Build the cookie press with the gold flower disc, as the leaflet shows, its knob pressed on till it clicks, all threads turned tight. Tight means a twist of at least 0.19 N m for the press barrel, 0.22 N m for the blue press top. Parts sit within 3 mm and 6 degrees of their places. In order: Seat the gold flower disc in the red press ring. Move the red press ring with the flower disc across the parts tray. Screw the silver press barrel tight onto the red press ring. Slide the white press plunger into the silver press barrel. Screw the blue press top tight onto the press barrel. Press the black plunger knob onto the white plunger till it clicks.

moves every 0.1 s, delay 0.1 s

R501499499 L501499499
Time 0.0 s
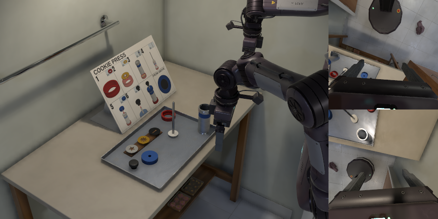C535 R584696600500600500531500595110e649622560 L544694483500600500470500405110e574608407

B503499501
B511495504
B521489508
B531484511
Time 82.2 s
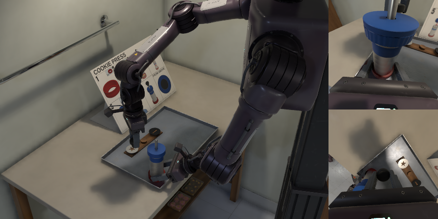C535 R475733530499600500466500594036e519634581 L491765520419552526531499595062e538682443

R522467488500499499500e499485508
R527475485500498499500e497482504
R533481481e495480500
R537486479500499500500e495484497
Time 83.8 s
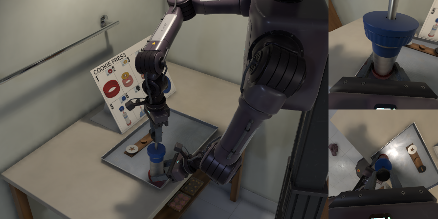C535 R493723520500600500463500593036e518626583 L491765520419552526531499595062e538682443

hold
R501504499
R501508499
R501509500
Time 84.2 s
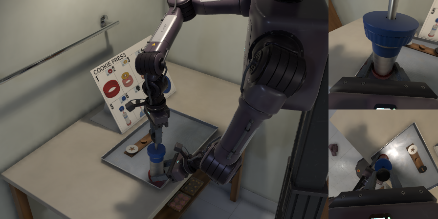C535 R493725520500600500463500593036e518627582 L491765520419552526531499595062e538682443

R501509500
R502513500
R502516501
R502516501500500500500
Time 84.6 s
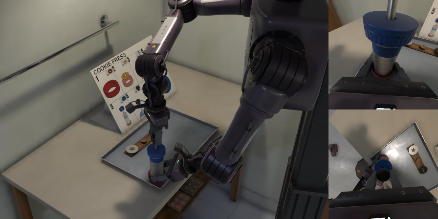C535 R493726519500600500463500593036e518628582 L491765520419552527531499595062e538682443

R502516501
hold
hold
R503511501
R503507501
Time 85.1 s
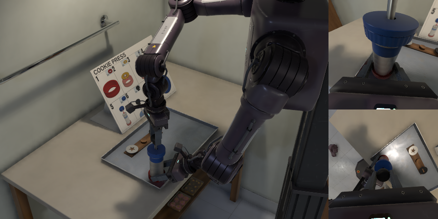C535 R493726519499600500463500593036e518628582 L491765520419552527531499595062e538682443

R503502501
R503499501500500499524 L500499500500500500524
R502498500
hold
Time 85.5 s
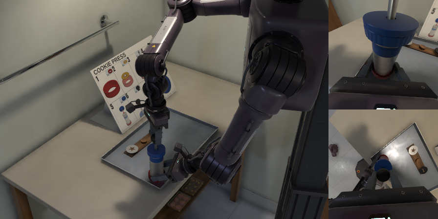C535 R493726520500600500463500593036e518628583 L491765520419552526531499595062e538682443

hold
hold
hold
R501498500 L502499499
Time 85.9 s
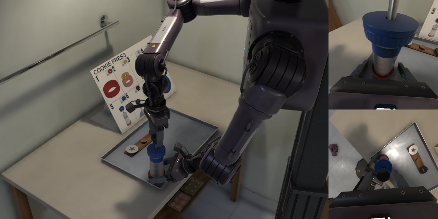C535 R493725520500600500463500593060e518628583 L491765520419552526531499595086e538682443

R501491500 L507496498
R502482500e498489501 L514492495
R504470502e497474504 L523486492
R507463507e499466508 L530481491
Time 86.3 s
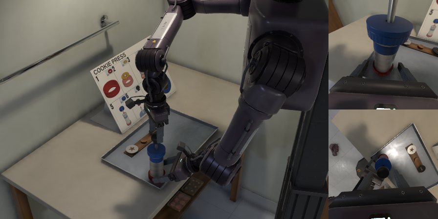C535 R493718520500600500463500593060e517622584 L497762519419552527531499595086e538682440

R514467518e506464518 L533479490
R520476528e513473527 L533480491
R518484526 L526485493e512504493
R513490518 L517490495e515506492
